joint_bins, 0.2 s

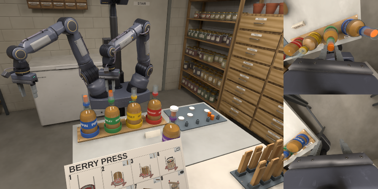R joints -18 9 -75 91 -3 70 -25, 280 -542 1031, 0 0 -100, -49 -87 0, 60. L joints -56 38 -4 88 -11 71 33, 338 -117 1029, 0 0 -100, -41 -91 0, 23. Torso joints 493. Base. Camera 1269 -271 1447, -84 32 -43, 34 94 2

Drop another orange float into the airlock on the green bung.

128 128 128 128 128 128 128 140 128 128 128 128 128 128 128 84 128 128 128 128
